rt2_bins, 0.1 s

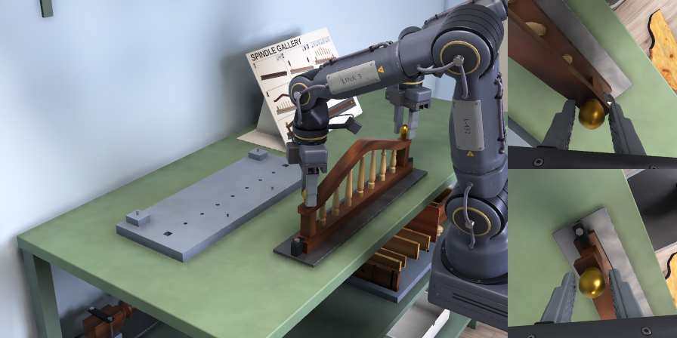R 371 -125 130, 0 0 -100, -93 37 0, 35. L 369 315 130, 0 0 -100, -69 72 0, 36. Base. Camera -262 1312 725, 56 -72 -42, -79 -61 -1

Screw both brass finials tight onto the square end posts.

0 129 128 129 127 129 171 174 128 128 128 128 128 170 173 128 128 128
